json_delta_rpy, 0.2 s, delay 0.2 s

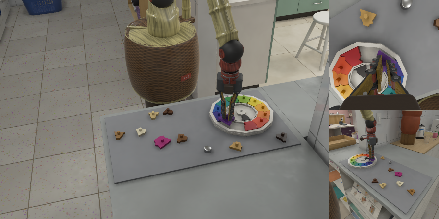R 600 -106 72, 0 0 -100, -72 -70 0, 10. Base. Camera 1355 -893 922, -67 44 -60, 58 81 -6

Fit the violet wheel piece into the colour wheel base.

{"arm": {"position": {"x": -0.3, "y": -1.4, "z": -2.6}, "rotation": {"roll": 0.0, "pitch": 0.1, "yaw": 0.5}, "grip": 0.05}}
